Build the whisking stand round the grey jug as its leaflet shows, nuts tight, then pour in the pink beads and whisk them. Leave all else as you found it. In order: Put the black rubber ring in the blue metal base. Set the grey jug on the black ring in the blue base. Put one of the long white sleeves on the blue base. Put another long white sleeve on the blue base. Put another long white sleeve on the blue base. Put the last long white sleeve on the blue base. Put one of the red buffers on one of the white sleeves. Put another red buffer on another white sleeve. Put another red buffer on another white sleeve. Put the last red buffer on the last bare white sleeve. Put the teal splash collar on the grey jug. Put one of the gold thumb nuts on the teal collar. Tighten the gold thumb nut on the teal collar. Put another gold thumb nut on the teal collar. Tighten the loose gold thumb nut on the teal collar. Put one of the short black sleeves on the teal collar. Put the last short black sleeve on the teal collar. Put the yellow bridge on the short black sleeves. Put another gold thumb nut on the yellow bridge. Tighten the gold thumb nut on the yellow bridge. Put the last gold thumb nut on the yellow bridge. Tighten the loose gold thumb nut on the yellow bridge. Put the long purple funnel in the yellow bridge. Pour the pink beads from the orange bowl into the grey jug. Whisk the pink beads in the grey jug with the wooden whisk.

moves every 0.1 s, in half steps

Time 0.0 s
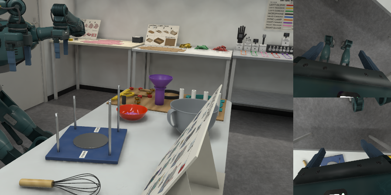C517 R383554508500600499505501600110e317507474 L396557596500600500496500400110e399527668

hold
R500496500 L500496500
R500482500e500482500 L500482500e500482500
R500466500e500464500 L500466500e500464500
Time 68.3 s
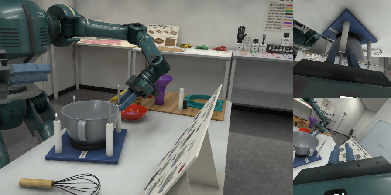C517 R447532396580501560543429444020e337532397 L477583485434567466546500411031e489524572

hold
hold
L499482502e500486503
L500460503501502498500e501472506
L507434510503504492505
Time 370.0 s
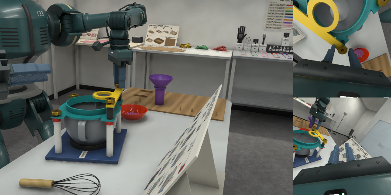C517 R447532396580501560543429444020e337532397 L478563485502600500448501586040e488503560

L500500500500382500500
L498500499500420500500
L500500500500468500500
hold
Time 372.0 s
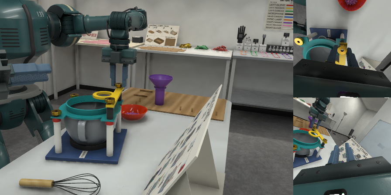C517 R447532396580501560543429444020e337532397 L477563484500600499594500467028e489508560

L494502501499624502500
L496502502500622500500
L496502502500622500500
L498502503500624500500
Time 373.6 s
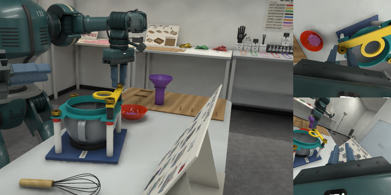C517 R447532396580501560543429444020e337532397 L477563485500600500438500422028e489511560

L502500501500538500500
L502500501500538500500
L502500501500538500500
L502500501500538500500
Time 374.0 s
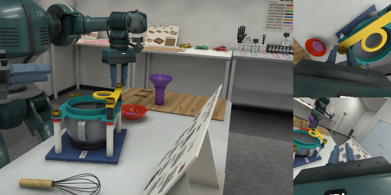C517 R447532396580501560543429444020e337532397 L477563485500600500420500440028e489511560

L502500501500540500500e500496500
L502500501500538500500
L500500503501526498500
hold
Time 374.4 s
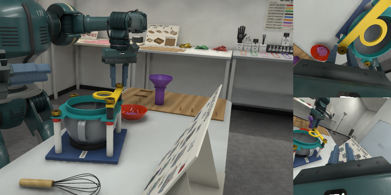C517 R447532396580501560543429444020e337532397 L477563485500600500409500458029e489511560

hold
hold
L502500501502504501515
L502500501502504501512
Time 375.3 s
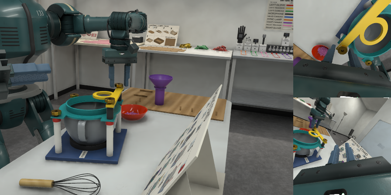C517 R447532396580501560543429444020e337532397 L478563485500600501408500461040e489511560

L499454504500496500500
L501432518498486503500
L507422538495476506500
L515428574493466510500
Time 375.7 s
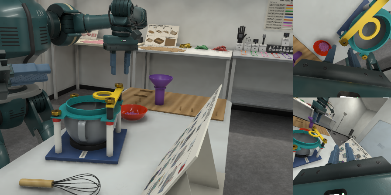C517 R447532396580501560543429444020e337532397 L478551489498600499412497452036e489506564

L522444604492458511500
L526468622490452513500
L527486627488448513500
L528500630486444512500
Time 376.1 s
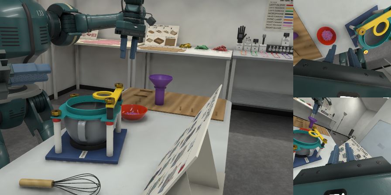C517 R447532396580501560543429444020e337532397 L484542512491599489434486427036e484508592

L530508630484442511500
L532516628483440510500
L533520627481438508500
L534522625481440506500e384534603
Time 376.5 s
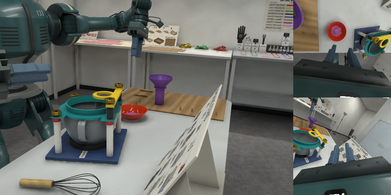C517 R447532396580501560543429444020e337532397 L491545539492596472472471409036e465515621

Re500504500 L537524625482442504500e384538583
L538528626482442501500
L540532624481444498500
L541538625484448498500
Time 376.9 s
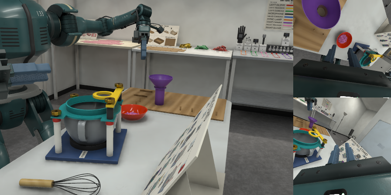C517 R447532396580501560543429444020e337532397 L500551566506590458512457410036e440522636

L542540621485454496500e419524522
L542546611488460496500e435524514
L539552599491466496500e455520507
L532550564495478496500
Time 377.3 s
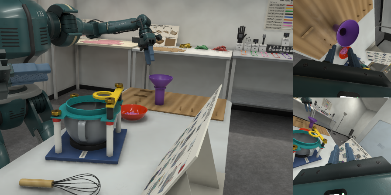C517 R447532396580501560543429444020e337532397 L508559587520586453534449421036e426526639

L522542531
L512524507
L504508501500498500500
hold
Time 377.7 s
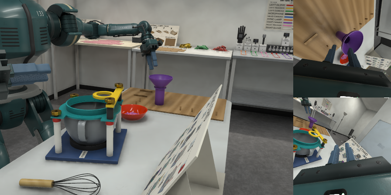C517 R447532396580501560543429444020e337532397 L512566594524585453539448424036e425527639

hold
hold
hold
L502510494500500500483
L504520488
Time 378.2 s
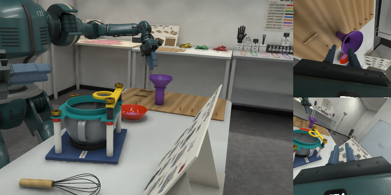C517 R447532396580501560543429444020e337532397 L512566594524585454539447425036e425527639

L507532480
L511540476
L514544475
L512544477
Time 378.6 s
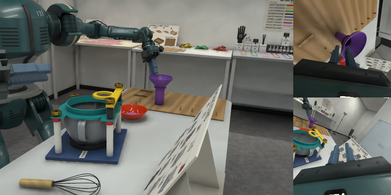C517 R447532396580501560543429444020e337532397 L514575588524585454539448424019e429526639

L509536482
L507526488
L505512494
hold
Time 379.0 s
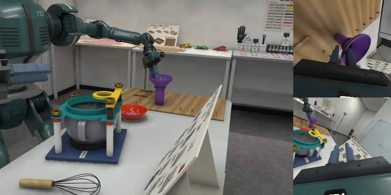C517 R447532396580501560543429444020e337532397 L515580586524585454539448424019e431526638

hold
L498500499500502500480
Le497506500
L500500500500500500500
hold
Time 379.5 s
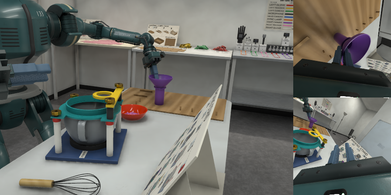C517 R447532396580501560543429444020e337532397 L515580585524585453539447424007e431527638

hold
hold
hold
hold
L499482502
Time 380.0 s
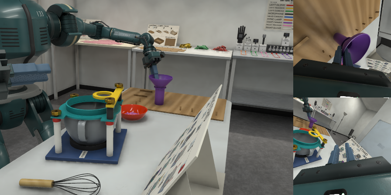C517 R447532396580501560543429444020e337532397 L515580585524585453539447425007e431527638

L500458500
L498424493e503496500
L492404484502504501500e506498499
L481396458500506500500e515496496
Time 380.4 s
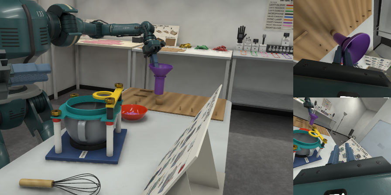C517 R447532396580501560543429444020e337532397 L514564583523585454538448423007e431526638

L473400430500506500500e524490495
L463412405500506500500e534490491
L458428396500508500500e541490488
L454440388500508500500e553486482
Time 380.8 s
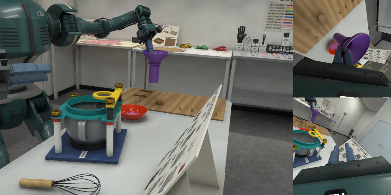C517 R447532396580501560543429444020e337532397 L506546563522586453534448422006e438524636

L450450386499510502500
L452456384499510502500
L451460381500510500500
L451466379500508500500
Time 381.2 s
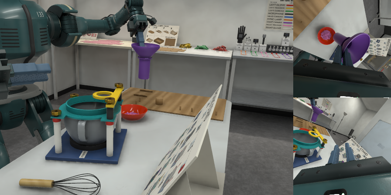C517 R447532396580501560543429444020e337533397 L495537538518586452529449419006e453519630

L449470377497508500500
L448474379497510500500e585466426
L448476379500510500500e583456415
L449478377500508500500
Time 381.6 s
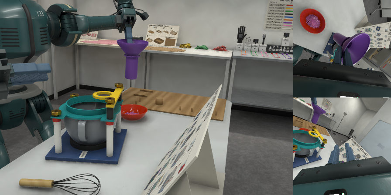C517 R447532396580501560543429444020e337532397 L483531513515586451524449417006e471512614

L450480376498508499500
L449488377497508500500
L448494379499506502500
L452502384499506502500
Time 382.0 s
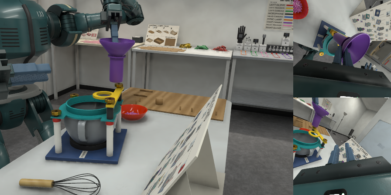C517 R447532396580501560543429444020e337533397 L473529490512586450521449417006e484503588

L458512396e523474392
L471522429498502499500
L484526458498502499500
L495520484
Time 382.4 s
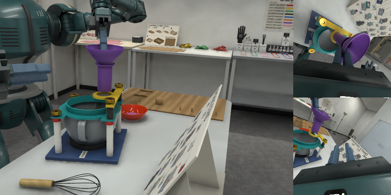C517 R447532396580501560543429444020e337532397 L466534473511586450518449416007e487500571

hold
hold
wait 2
L498502499498500499500
L497504498497500498500
